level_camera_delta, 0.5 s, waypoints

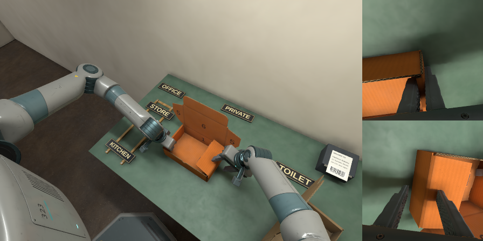R 90 862 371, -37 87 32, -71 -48 52, 54. L -139 927 500, 14 97 20, -80 0 59, 9. Base. Camera 946, -7 81 58, 100 9 0

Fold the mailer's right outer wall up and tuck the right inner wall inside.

R458504490505505471495 L502506498499500500496 B500500500
